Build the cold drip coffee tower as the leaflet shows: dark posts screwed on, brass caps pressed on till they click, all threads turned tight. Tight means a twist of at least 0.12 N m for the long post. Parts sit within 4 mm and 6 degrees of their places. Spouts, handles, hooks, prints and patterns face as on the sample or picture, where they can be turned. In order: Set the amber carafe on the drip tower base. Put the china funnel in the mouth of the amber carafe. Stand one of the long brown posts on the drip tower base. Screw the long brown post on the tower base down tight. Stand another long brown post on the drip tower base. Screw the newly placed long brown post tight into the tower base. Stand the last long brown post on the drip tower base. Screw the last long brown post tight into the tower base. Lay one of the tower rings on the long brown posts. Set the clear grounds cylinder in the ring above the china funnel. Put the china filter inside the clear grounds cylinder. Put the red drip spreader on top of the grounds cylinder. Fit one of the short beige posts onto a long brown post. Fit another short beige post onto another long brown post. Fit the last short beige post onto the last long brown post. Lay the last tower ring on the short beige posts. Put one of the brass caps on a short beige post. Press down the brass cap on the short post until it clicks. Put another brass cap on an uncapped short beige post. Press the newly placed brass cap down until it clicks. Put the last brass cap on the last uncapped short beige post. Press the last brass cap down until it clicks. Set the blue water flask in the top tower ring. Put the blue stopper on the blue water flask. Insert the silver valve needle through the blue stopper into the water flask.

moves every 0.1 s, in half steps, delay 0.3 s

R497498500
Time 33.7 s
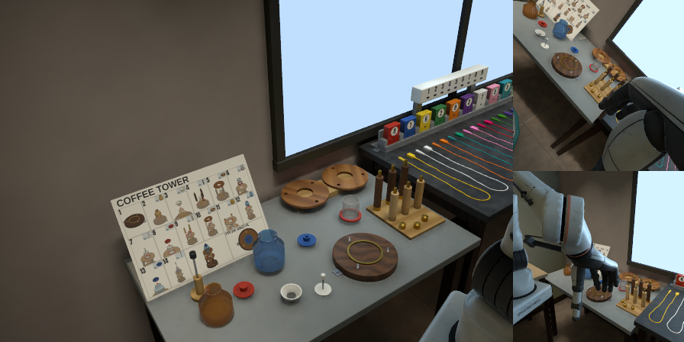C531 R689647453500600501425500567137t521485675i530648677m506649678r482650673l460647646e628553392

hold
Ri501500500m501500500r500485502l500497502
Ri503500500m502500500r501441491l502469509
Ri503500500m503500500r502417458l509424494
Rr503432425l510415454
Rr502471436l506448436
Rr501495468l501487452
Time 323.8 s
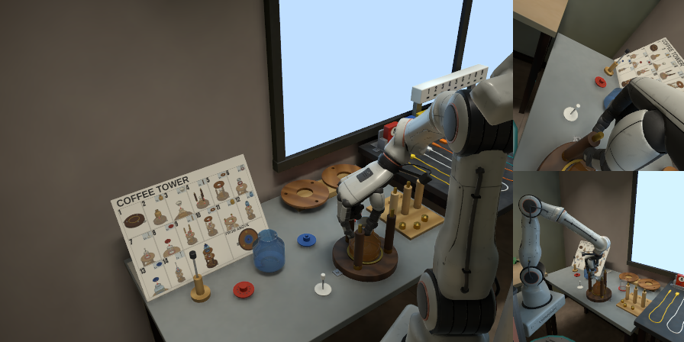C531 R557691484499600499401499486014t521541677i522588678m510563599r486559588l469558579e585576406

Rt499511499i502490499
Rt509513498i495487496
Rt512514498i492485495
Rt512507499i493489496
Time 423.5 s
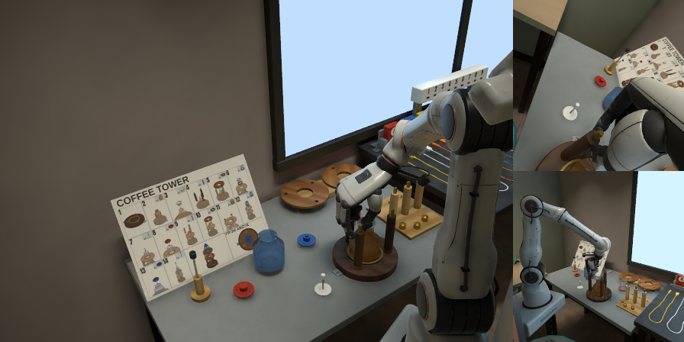C531 R556693486498600499401498485000t513551675i523580677m509564598r486559589l469558579e584576407

Rt488503500i512498500
R500500500t484507500i514494500
Rt488509500i510492500
Rt498510500i503491499
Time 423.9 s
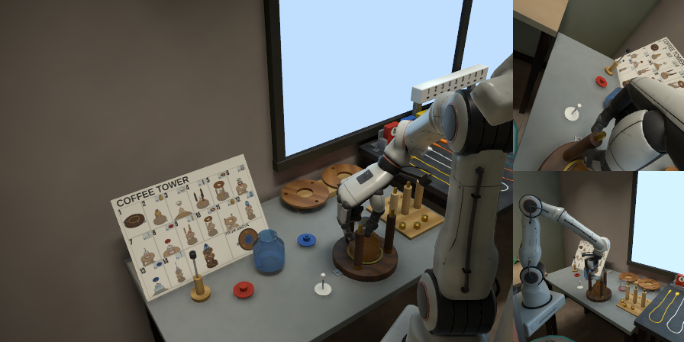C531 R557693484499600499401499486014t517540677i527587678m509564598r486559589l469558579e585576407

Rt507513499i496488497
Rt512514498i493484495
Rt513508499i494488496
Ri494488496
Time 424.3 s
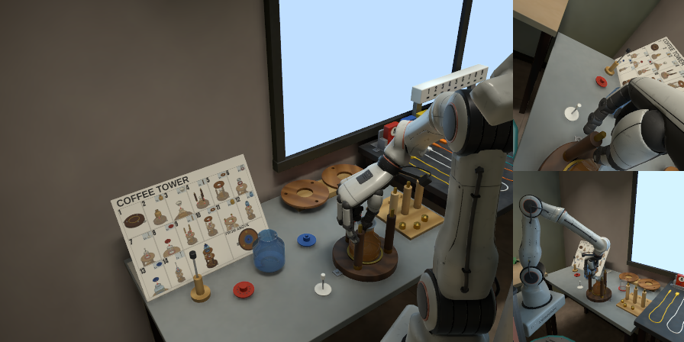C531 R557693484499600499401499486000t505551677i539579678m509564598r486559589l469558579e585576407

Rt513508498i493488495
Rt513508498i493488495
Rt514508497i493488494
Rt515509497i493487494
Rt516510497
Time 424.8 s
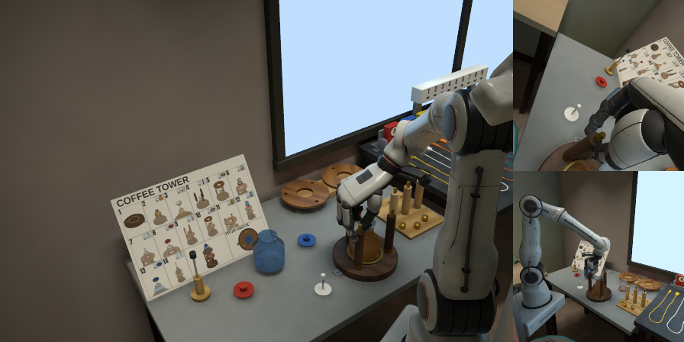C531 R557693484499600499401498485000t508552677i536579679m509564598r486559589l469558579e584576407

Rt516511497i496486495
Rt515511497i498487495
Rt510493501i497503500
Rt508489501i499506500
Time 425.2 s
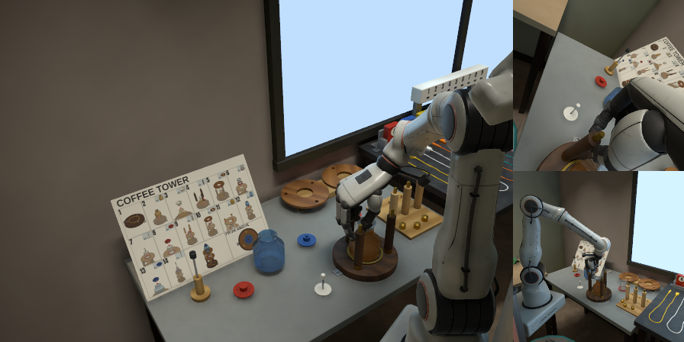C531 R556693485498600499401498485000t511551675i527581678m509564598r486559589l469558579e584576407

Rt508490501i500507500
Rt499496500i504504500
Rt491501500i510500500
Rt485505500i514495500
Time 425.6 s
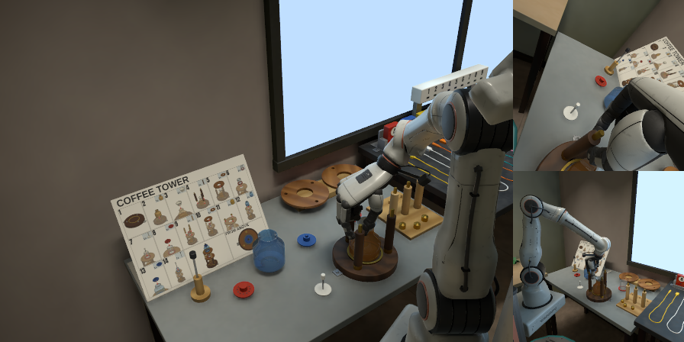C531 R557693485499600499401498485009t518544676i522584678m509564599r486559589l469558579e585576407

Rt486509500i513492500
Rt493509500i506492500
Rt503511500i498489498
Rt511514499i493486496
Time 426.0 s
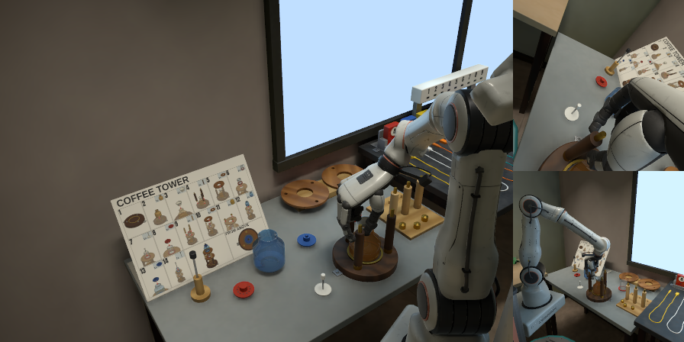C531 R557693484499600499401499486012t511542677i533586678m509564598r486559589l469558579e585576407

Rt511513498i492484495
Rt513508499i494488496
Ri494488495
Rt514508498i493489494
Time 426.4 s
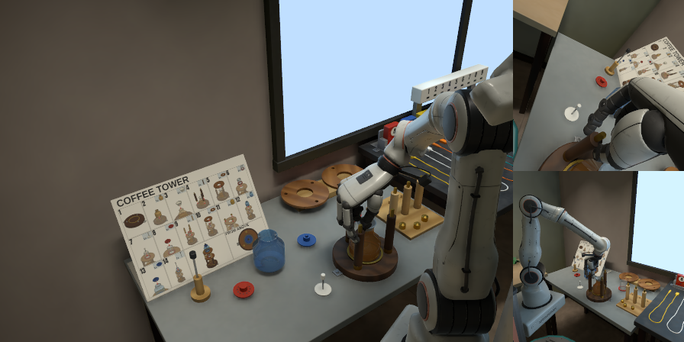C531 R557693484499600499401499486000t506552677i538578678m509564598r486559589l469558579e585576407

Rt514508497i493488494
Rt515509497i493487494
Rt516510497i495487495
Rt516511497i496487495
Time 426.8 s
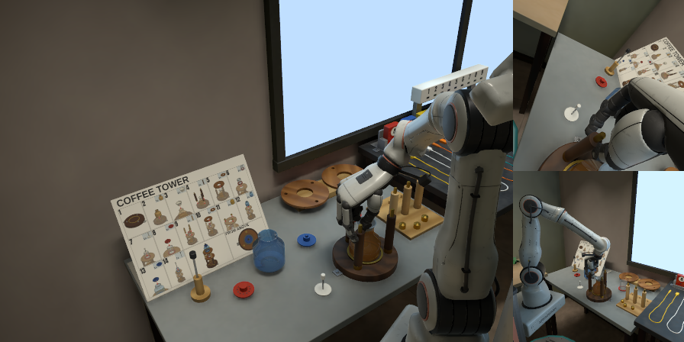C531 R556693484499600499401498485000t508552677i534580679m509564598r486559589l469558579e584576407

Rt515511497i497487495
Rt515511497i499487495
Rt509491501i498505500
Rt508488502i499508501
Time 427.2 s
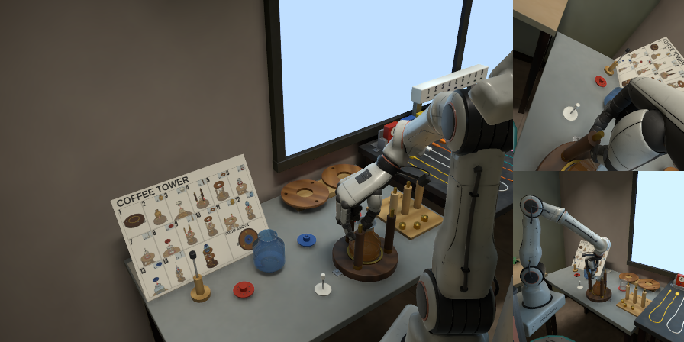C531 R556693485498600499401498485000t511551675i526581678m509564598r486559589l469558579e584576407

Rt505490501i501507500
Rt495498500i507502500
Rt487503500i513497500
Rt485508500i515493500
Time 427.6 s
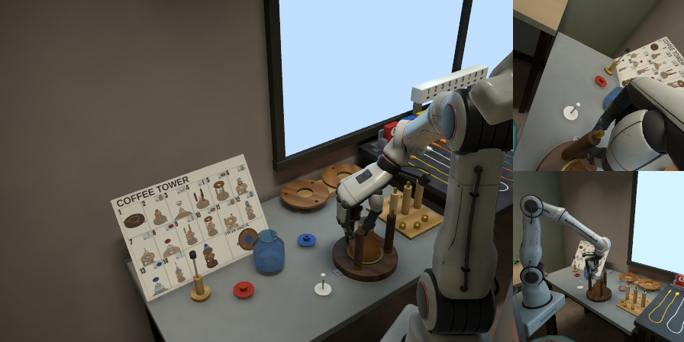C531 R557693485499600499401498485010t518543677i522585678m509564599r486559589l469558579e585576407

Rt490509500i510492500
Rt499510500i501491499
Rt508513499i494487497
Rt512514498i492484495
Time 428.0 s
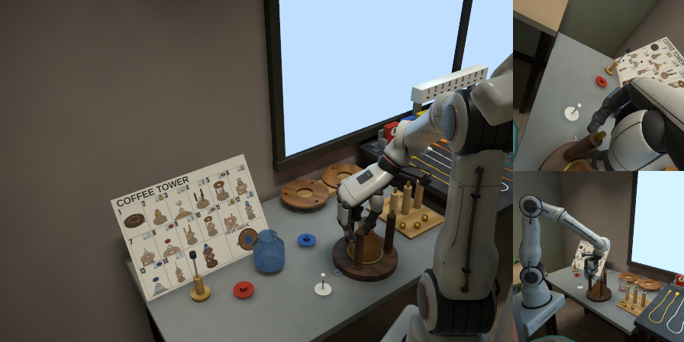C531 R557693484499600499401499486009t507544677i536584678m509564598r486559589l469558579e585576407

Rt513508499i494488496
Rt513507499
Rt514508498i494489495
Rt514508497i493488494
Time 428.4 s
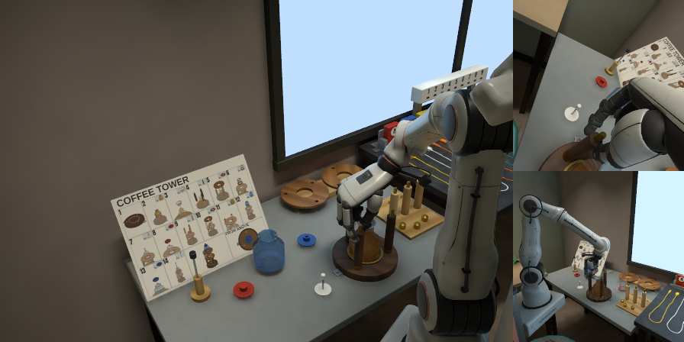C531 R557693484499600499401498486000t506553677i537578678m509564598r486559589l469558579e584576407

Rt515509497i493488494
Rt516510497i494487494
Rt516510497i495487495
Rt516511497i496486495
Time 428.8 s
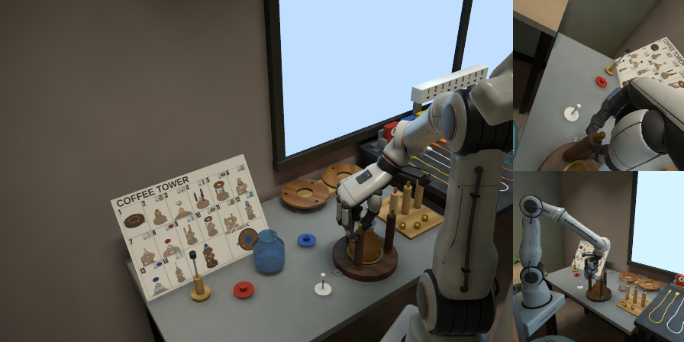C531 R556693485498600499401498485000t509551676i532580678m509564598r486559589l469558579e584576407

hold
Rt509492501i497503500
Rt509489501i499507500
Rt508490501i500507500
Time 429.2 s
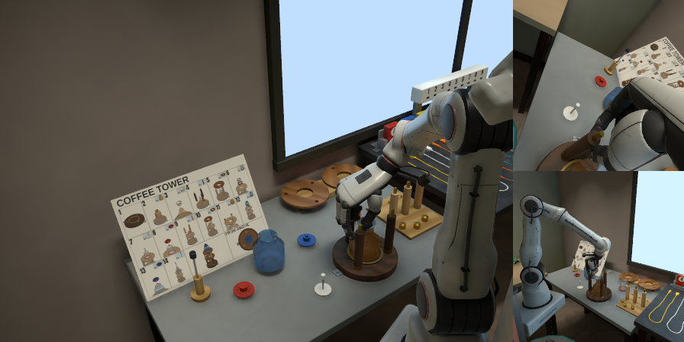C531 R556693485498600499401498485000t512551675i524581678m509564598r486559589l469558579e584576407

Rt498497500i505504500
Rt489502500i511499500
Rt484506500i514494500
Rt487508500i512492500
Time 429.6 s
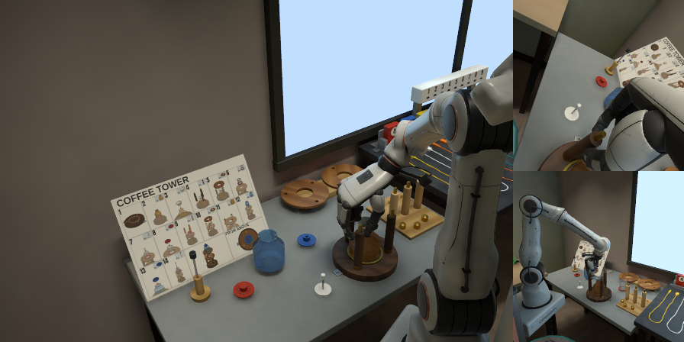C531 R557693484499600499401498485014t521541676i523587678m509564598r486559589l469558579e585576407

Rt495509500i504491499
Rt505512500i497488498
Rt511514499i492485496
Rt513508499i493488496
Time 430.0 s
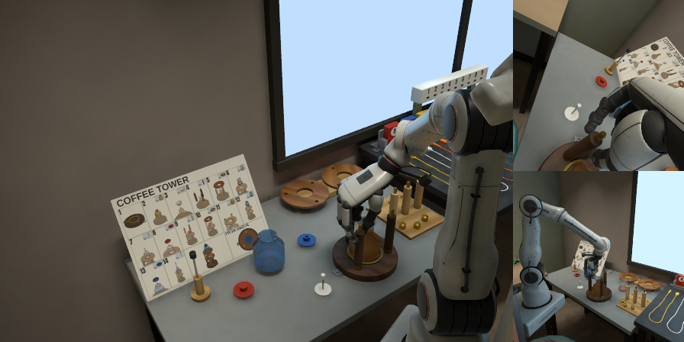C531 R557693484499600499401499486005t504547676i540581678m509564598r486559589l469558579e585576407

Rt513508499
Rt514508499i495489495
Rt514508498i494488495
Rt514509497i493488494
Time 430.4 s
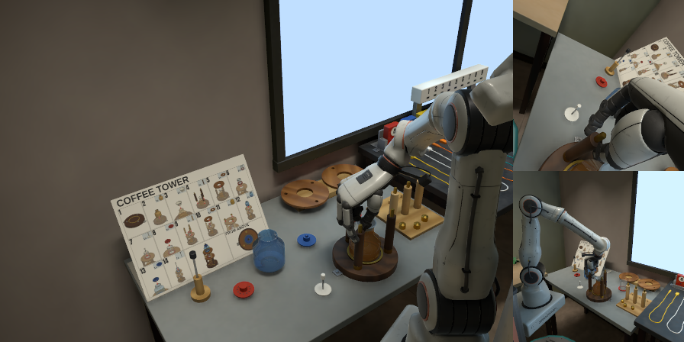C531 R557693484499600499401498485000t507552677i536578679m509564598r486559589l469558579e584576407

Rt515509497i493487494
Rt516510497i494487494
Rt516510497i495487495
Rt516510497
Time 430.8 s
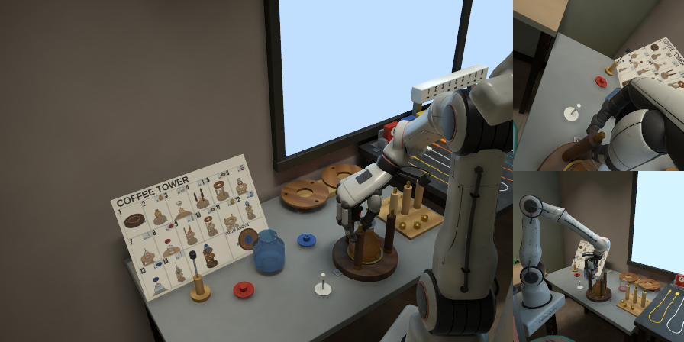C531 R556693485498600499401498485000t509551676i531581678m509564598r486559589l469558579e584576407

R504498493t510493501i497503500
Rt509490502i499506501
Rt508489502i500507501
Rt501496500i503504500
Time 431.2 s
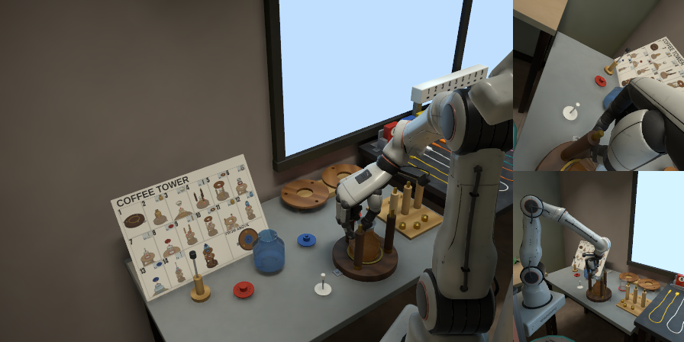C531 R556693486498600499401498485000t513551675i523581677m509564598r486559589l469558579e584576407

Rt492500500i509501500
Rt485505500i513496500
Rt485508500i514492500
Rt491509499i507492499
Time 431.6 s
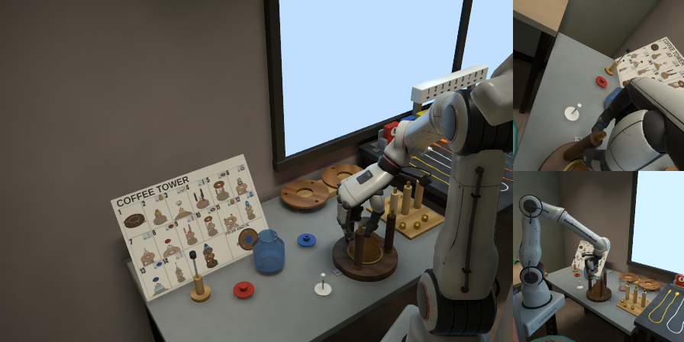C531 R557693484499600499401499486015t520540677i525587678m509564599r486559589l469558579e585576407

Rt502511499i500490498
Rt510514499i494487496
Rt512514498i492484495
Rt512508499i493488496
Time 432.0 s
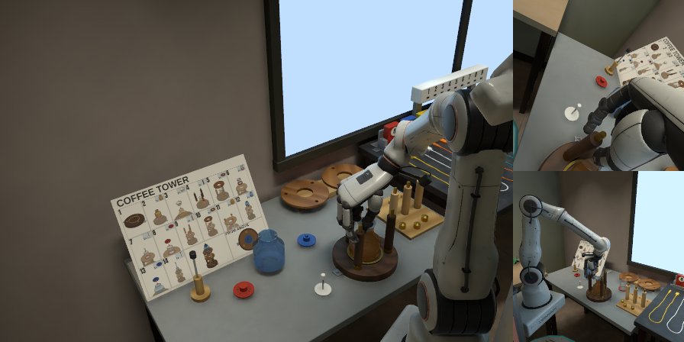C531 R557693484499600499401499486002t503549676i540580678m509564598r486559589l469558579e585576407

Rt513507499
Rt514508498i494488495
Rt515509498i494488495
Rt515509497i493488494
